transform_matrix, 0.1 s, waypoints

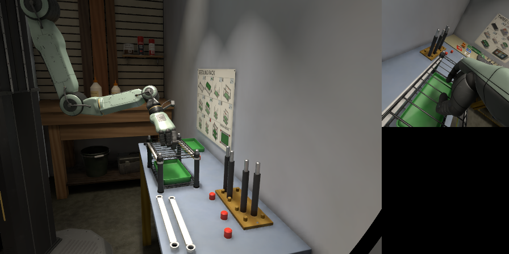R 615 3 134, 13 7 -99, 50 -87 0, 21, tips 22 28 129, 22 84 131, 8 52 87, -13 49 77. Base. Camera 803 -1016 476, -9 97 -23, 99 10 2
matrix: 0.859 0.496 0.125 0.615 0.490 -0.868 0.072 0.003 0.145 -0.001 -0.989 0.134; gripper: 0.021; thumb: 0.022 0.028 0.129; index: 0.022 0.084 0.131; middle: 0.008 0.052 0.087; ring: -0.013 0.049 0.077
base: 0.000 0.000 0.000

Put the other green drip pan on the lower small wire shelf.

matrix: 0.864 0.488 0.126 0.615 0.482 -0.873 0.071 0.003 0.145 -0.001 -0.989 0.165; gripper: 0.022; thumb: 0.022 0.028 0.128; middle: 0.008 0.052 0.089; ring: -0.013 0.048 0.079
base: 0.001 0.000 0.000
